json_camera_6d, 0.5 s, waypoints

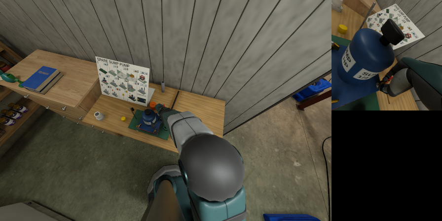R -34 25 765, 7 41 91, -38 -83 41, 3, tips 17 33 124, 17 58 126, 7 45 62. Base. Head 83 62. Camera 1635, 0 -47 -88
{"arm": {"position": [-0.034, 0.025, 0.765], "rotation": [-0.920, 0.377, -0.102, -0.385, -0.829, 0.406], "gripper": 0.003, "thumb": [0.017, 0.033, 0.124], "index": [0.017, 0.058, 0.126], "middle": [0.007, 0.045, 0.062]}, "base": [0.000, 0.000, 0.000], "head": [1.451, 1.081]}

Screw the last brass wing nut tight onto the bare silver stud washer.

{"arm": {"position": [-0.034, 0.029, 0.771], "rotation": [-0.921, 0.377, -0.101, -0.384, -0.829, 0.406], "gripper": 0.000, "thumb": [0.018, 0.050, 0.118], "index": [0.019, 0.043, 0.120], "middle": [0.007, 0.045, 0.062]}, "base": [0.000, 0.000, 0.000], "head": [1.450, 1.081]}
